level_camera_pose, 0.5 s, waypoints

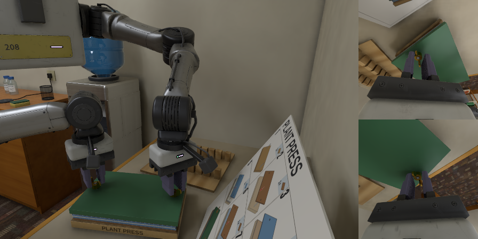R -206 310 475, 0 100 0, -81 0 -58, 20. L -11 309 447, 1 100 0, -84 1 -54, 20. Base. Camera 392, 0 32 95, 100 0 0
R448578369500600500419500442020 L497577362501600500416501446020 B500500500

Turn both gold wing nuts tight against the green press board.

R448575369500600500500500400020 L497575362500600501495501400020
